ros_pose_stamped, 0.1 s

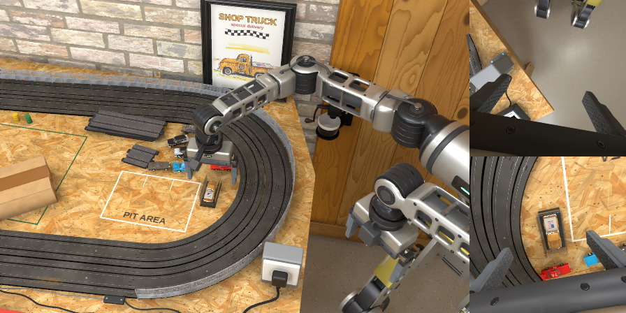R 423 -514 81, 0 2 -100, 73 -69 -1, 110. L 339 -44 261, 0 0 -100, 0 100 0, 110. Camera 832 222 1083, -37 -56 -74, -83 55 0
right_pose: {position: {x: 0.4227, y: -0.5135, z: 0.0811}, orientation: {x: -0.918, y: -0.396, z: -0.006, w: 0.009}}
right_gripper: {position: 0.1100}
left_pose: {position: {x: 0.3386, y: -0.0436, z: 0.2609}, orientation: {x: 0.000, y: 1.000, z: 0.000, w: 0.000}}
left_gripper: {position: 0.1100}

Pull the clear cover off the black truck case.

right_pose: {position: {x: 0.4248, y: -0.5158, z: 0.0789}, orientation: {x: -0.924, y: -0.384, z: -0.001, w: 0.001}}
left_pose: {position: {x: 0.3387, y: -0.0438, z: 0.2609}, orientation: {x: 0.000, y: 1.000, z: 0.000, w: 0.000}}
